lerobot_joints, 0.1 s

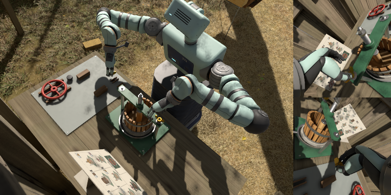R joints 68 79 -25 130 112 -90 54, 473 -184 194, 0 0 -100, 77 64 0, 11, tips 13 27 104, 18 51 105, 3 49 105. L joints 110 84 -63 129 111 -90 86, 490 165 249, 1 0 -100, -96 29 -1, 44, tips 13 -11 105, 17 -67 105, 4 -67 105. Torso joints 123. Base. Camera 870 415 1042, -43 -36 -83, -73 68 8
{"right_j1.pos": 67.7, "right_j2.pos": 79.1, "right_j3.pos": -25.4, "right_j4.pos": 130.3, "right_j5.pos": 111.7, "right_j6.pos": -89.6, "right_j7.pos": 54.0, "right_grip.pos": 13, "right_thumb_x.pos": 13.2, "right_thumb_y.pos": 26.6, "right_thumb_z.pos": 103.6, "right_index_x.pos": 17.7, "right_index_y.pos": 50.6, "right_index_z.pos": 105.1, "right_middle_x.pos": 2.7, "right_middle_y.pos": 49.1, "right_middle_z.pos": 104.8, "left_j1.pos": 109.6, "left_j2.pos": 83.5, "left_j3.pos": -63.2, "left_j4.pos": 129.0, "left_j5.pos": 110.7, "left_j6.pos": -90.3, "left_j7.pos": 85.6, "left_grip.pos": 54, "left_thumb_x.pos": 12.8, "left_thumb_y.pos": -11.2, "left_thumb_z.pos": 104.6, "left_index_x.pos": 17.5, "left_index_y.pos": -67.5, "left_index_z.pos": 105.4, "left_middle_x.pos": 3.9, "left_middle_y.pos": -67.4, "left_middle_z.pos": 105.2, "t1.pos": 122.8, "forward.pos": 0.0, "left.pos": 0.0, "turn_left.pos": 0.0}

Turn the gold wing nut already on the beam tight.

{"right_j1.pos": 77.8, "right_j2.pos": 70.5, "right_j3.pos": -29.6, "right_j4.pos": 124.8, "right_j5.pos": 116.8, "right_j6.pos": -95.9, "right_j7.pos": 52.4, "right_grip.pos": 0, "right_thumb_x.pos": 15.9, "right_thumb_y.pos": 44.2, "right_thumb_z.pos": 97.3, "right_index_x.pos": 16.7, "right_index_y.pos": 37.1, "right_index_z.pos": 99.9, "right_middle_x.pos": 3.3, "right_middle_y.pos": 44.3, "right_middle_z.pos": 102.8, "left_j1.pos": 109.2, "left_j2.pos": 83.5, "left_j3.pos": -63.3, "left_j4.pos": 129.1, "left_j5.pos": 110.4, "left_j6.pos": -90.0, "left_j7.pos": 85.5, "left_grip.pos": 55, "left_thumb_x.pos": 13.1, "left_thumb_y.pos": -10.8, "left_thumb_z.pos": 104.6, "left_index_x.pos": 17.4, "left_index_y.pos": -67.6, "left_index_z.pos": 105.1, "left_middle_x.pos": 3.9, "left_middle_y.pos": -67.6, "left_middle_z.pos": 105.3, "t1.pos": 123.9, "forward.pos": 0.0, "left.pos": 0.1, "turn_left.pos": 0.0}
